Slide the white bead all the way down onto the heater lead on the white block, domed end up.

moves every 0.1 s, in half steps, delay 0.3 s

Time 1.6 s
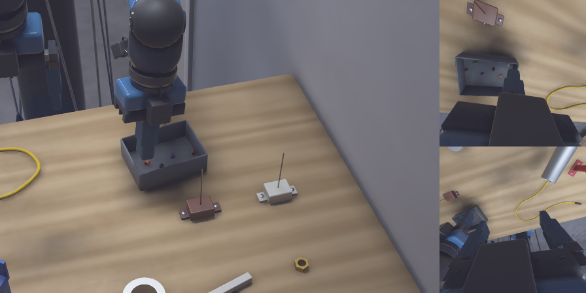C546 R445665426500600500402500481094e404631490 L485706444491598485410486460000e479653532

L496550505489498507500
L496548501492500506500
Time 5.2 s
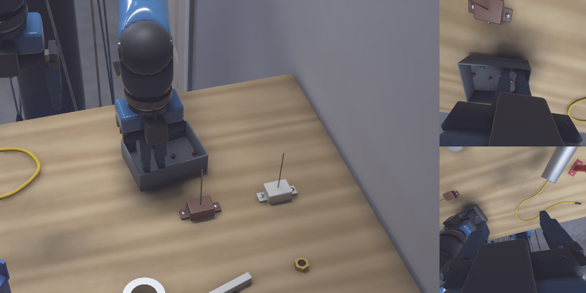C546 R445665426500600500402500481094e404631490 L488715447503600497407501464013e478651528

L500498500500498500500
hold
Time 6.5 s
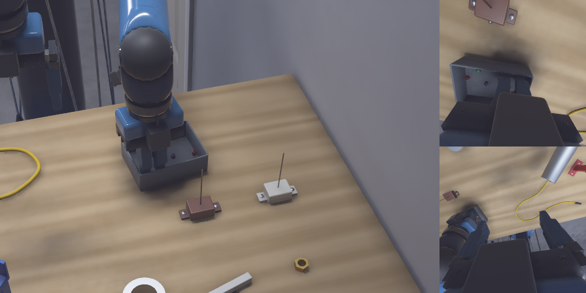C546 R445665426500600500402500481094e404631490 L488720446503600493409500459013e478652530

L500500500500500500497
L499500502500500500497
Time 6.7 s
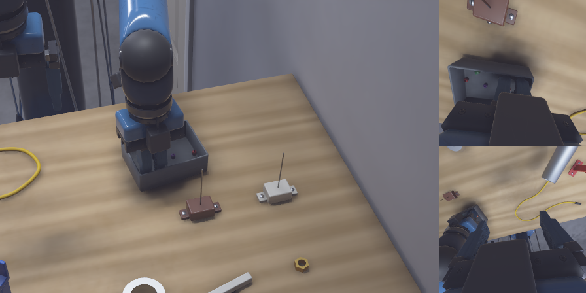C546 R445666426500600500402500481094e404631490 L488721446503600492409500460013e478652530

hold
L500500500500500500497
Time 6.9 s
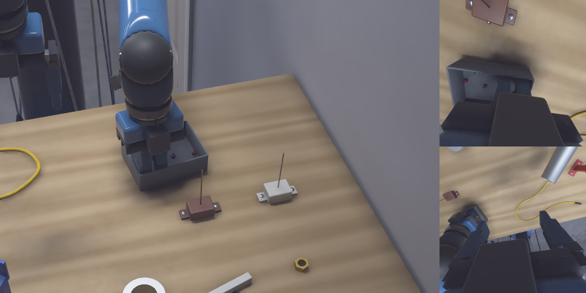C546 R445665426500600500402500481094e404631490 L488722446503600492409500460013e478652530

L500500500500500500497
hold
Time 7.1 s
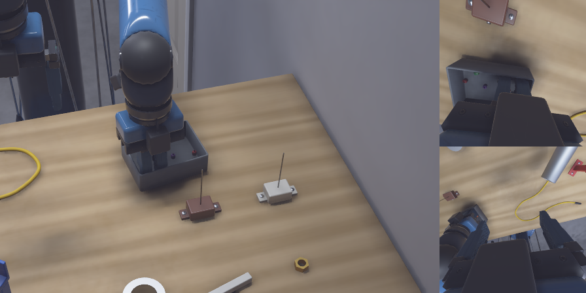C546 R445665426500600500402500481094e404631490 L488722446503600492409500460013e478652530

hold
L500488500
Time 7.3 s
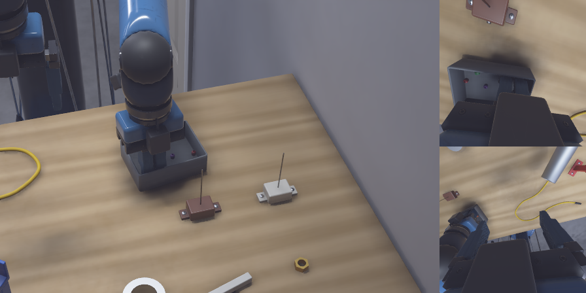C546 R445665426500600500402500481094e404631490 L488722446503600492409500460009e478652530

L500470500
L500448500
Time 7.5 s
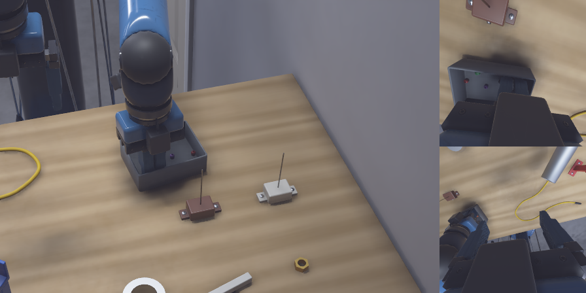C546 R445665426500600500402500481094e404631490 L488722446503600492409500460008e478652530

L499430502
L499444502
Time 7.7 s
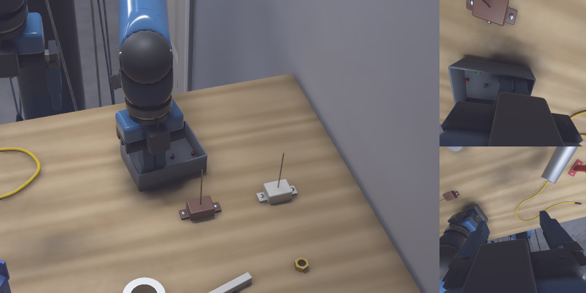C546 R445666426500600500402500481094e404631490 L488721446503600492409500460008e478652530

L500476500
hold
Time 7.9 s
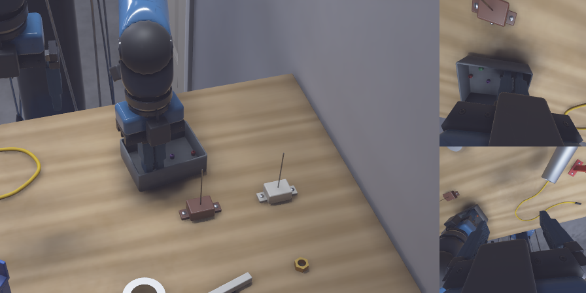C546 R445666426500600500402500481094e404631490 L488715446503600492409500460008e478652531

hold
L502498499501504496500
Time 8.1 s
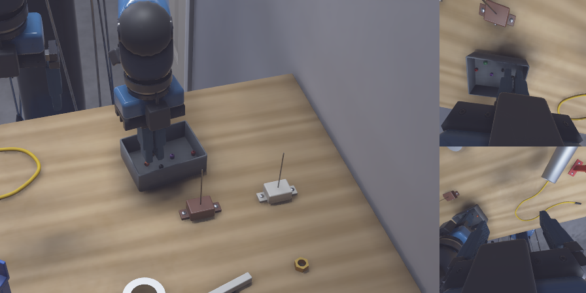C546 R445665426500600500402500481094e404631490 L488708446503600492409500460008e478653531

L512490495496524484500
L523480494492546470500
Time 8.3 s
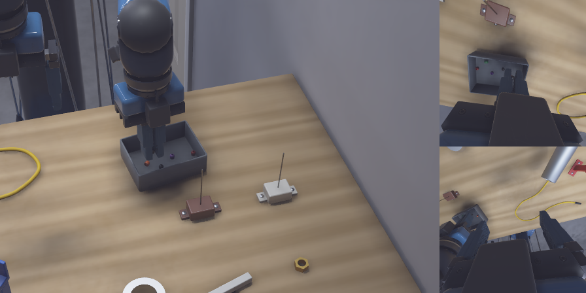C546 R445665426500600500402500481094e404631490 L488708446503600492409500460008e478652531

L527476494494554465500
L528476492497556461500
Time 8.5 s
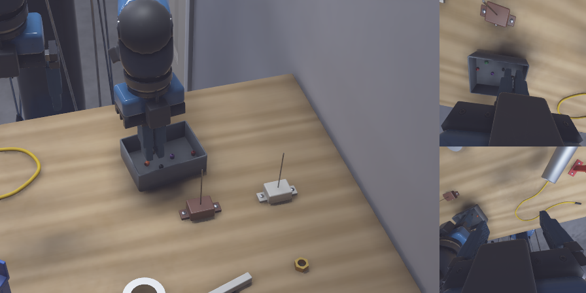C546 R445666426500600500402500481094e404631490 L488708446504600492408501461008e478652530

L528478492498556460500
L528480492502554459500
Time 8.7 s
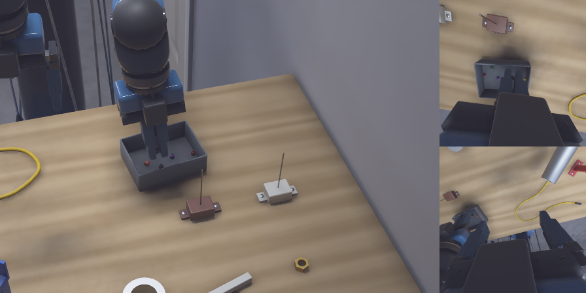C546 R445666426500600500402500481094e404631490 L491706445513598488403510477008e477653532

L528484492505550458500
L528484490507550456500
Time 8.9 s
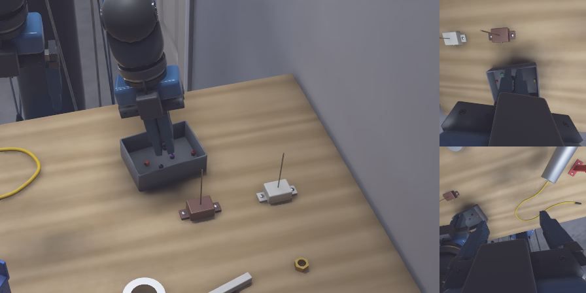C546 R445665426500600500402500481094e404631490 L494703444524595482403524498008e476654534

L530484492512548454500
L529484494515546452500
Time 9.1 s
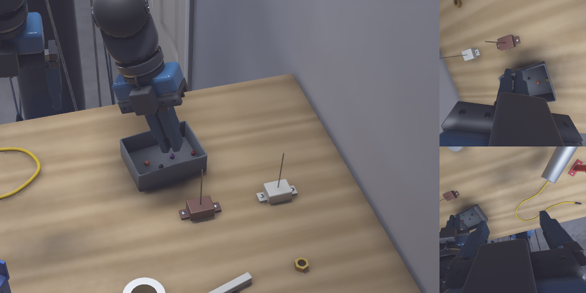C546 R445665426500600500402500481094e404631490 L497701444535591477410539519008e475655537

L529486494517544453500
L529488494517540451500
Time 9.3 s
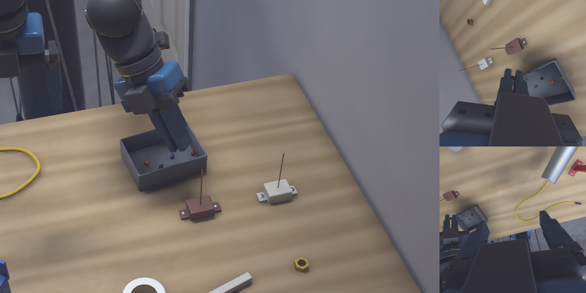C546 R445666426500600500402500481094e404631490 L500699442544585471423553536008e474656539

L530488492520538450500
L530490492522536448500
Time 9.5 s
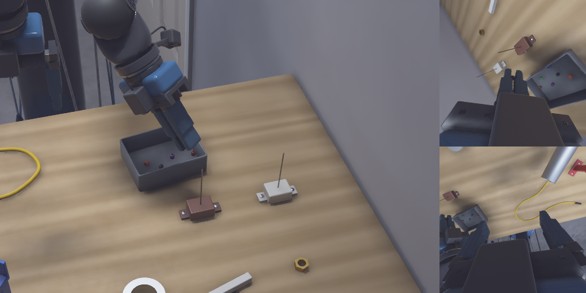C546 R445665426500600500402500481094e404631490 L503697441554578467442563552008e474656541

L530492492525532447500
L529492494527530446500
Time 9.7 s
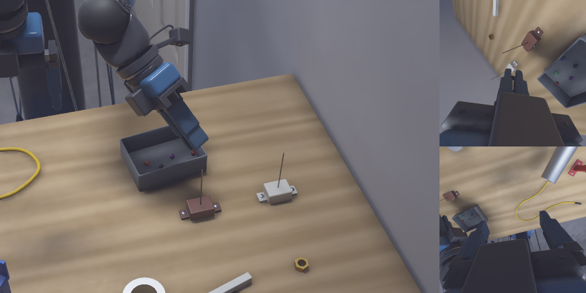C546 R445665426500600500402500481094e404631490 L507696441562569463463567564008e474657542

L529492494529526446500
L529494494532522445500
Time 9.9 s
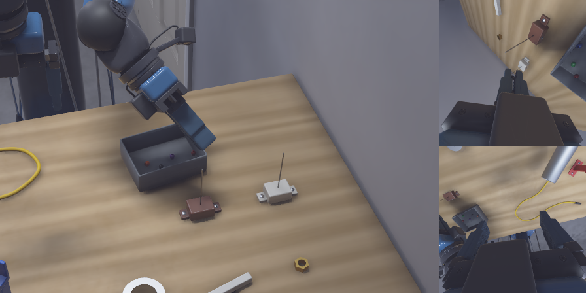C546 R445665426500600500402500481094e404631490 L510695440569559459487566574008e473657544

L531494493532520445500
L531496493532516445500
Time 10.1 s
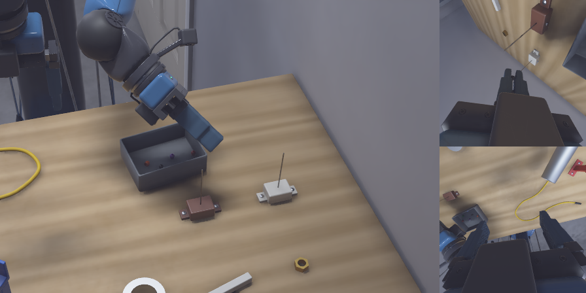C546 R445665426500600500402500481094e404631490 L514694439576548456509558581008e473657544

L531496493534514444500
L527496494533510447500
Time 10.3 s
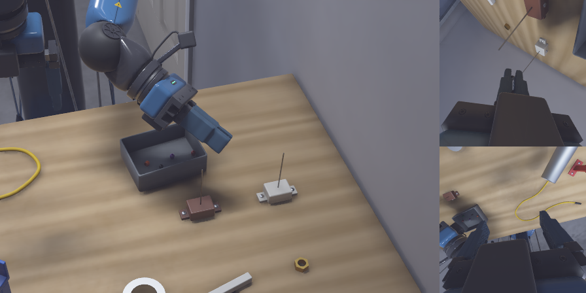C546 R445665426500600500402500481094e404631490 L517693438581537455528544586008e473657543

L516498496518506468500
hold
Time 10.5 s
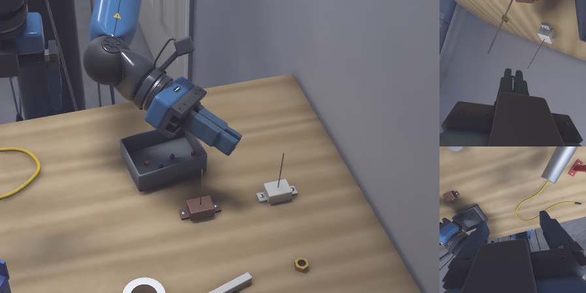C546 R445665426500600500402500481094e404631490 L520693437585525453541525588008e474656542

hold
hold
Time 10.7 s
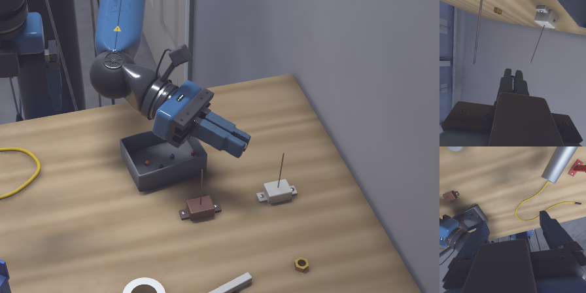C546 R445665426500600500402500481094e404631490 L524693437587513452548504588008e474656539

hold
L525500506
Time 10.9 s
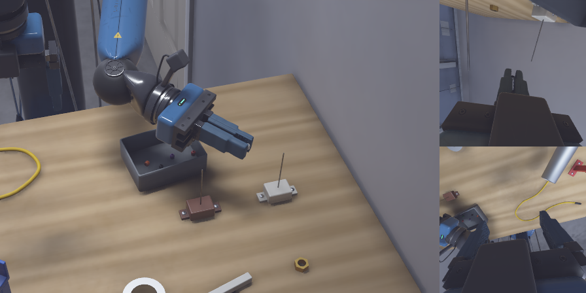C546 R445666426500600500402500481094e404631490 L524693436587510451549500587008e474656539

L551500510
L559500512
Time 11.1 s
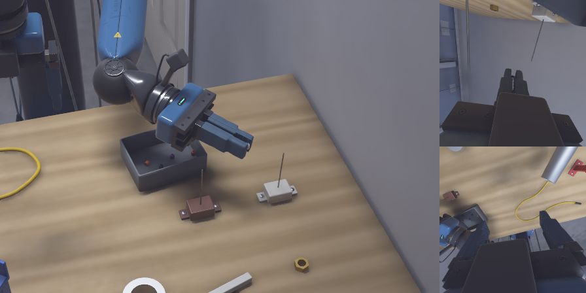C546 R445665426500600500402500481094e404631490 L524693436587510451549500587008e474656539

L553500512
L537506509
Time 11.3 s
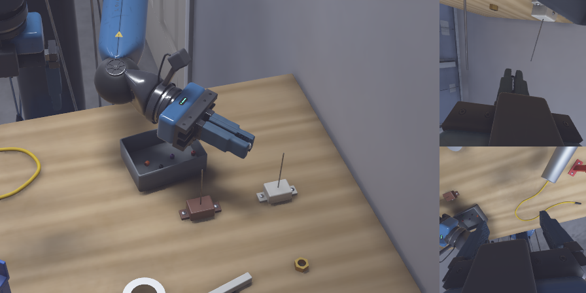C546 R445665426500600500402500481094e404631490 L526693437587511451549500587008e475656539

L522514505
L510518503
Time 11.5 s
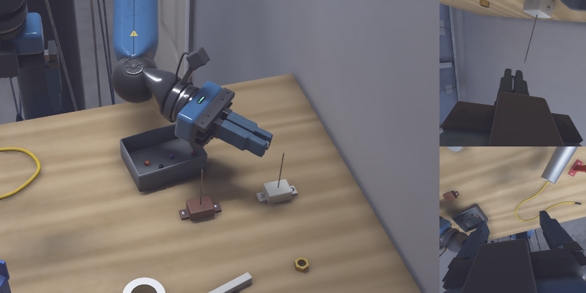C546 R445666426500600500402500481094e404631490 L533693438587511451549500587008e477656540

L502520501
L500516500
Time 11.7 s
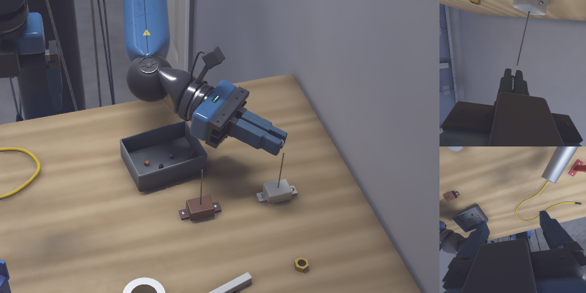C546 R445665426500600500402500481094e404631490 L538693439587511451549500587008e478656541

L500512500
L500510500
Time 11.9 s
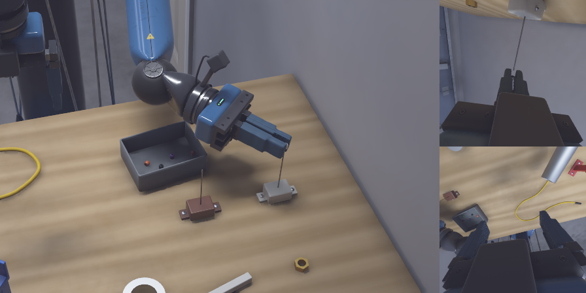C546 R445665426500600500402500481094e404631490 L539695439587511451549500587008e478656540

L499510502
L499514502
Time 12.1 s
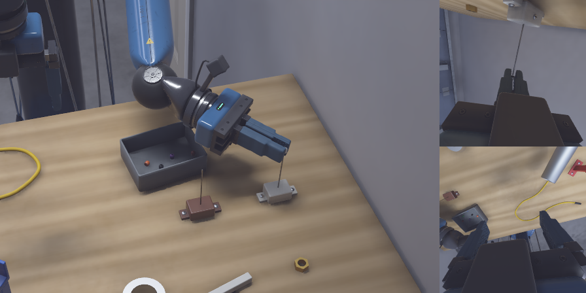C546 R445665426500600500402500481094e404631490 L539697439587510451549500587008e478655539

L500516500
L500510500
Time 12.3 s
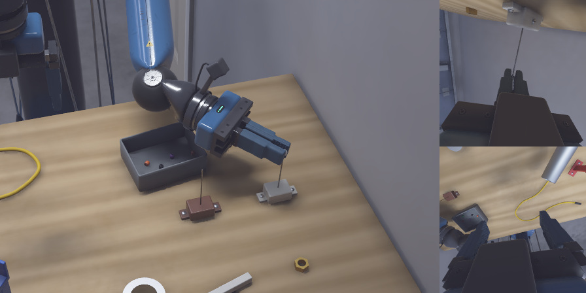C546 R445665426500600500402500481094e404631490 L539698439587510451549500587008e478655538

hold
hold
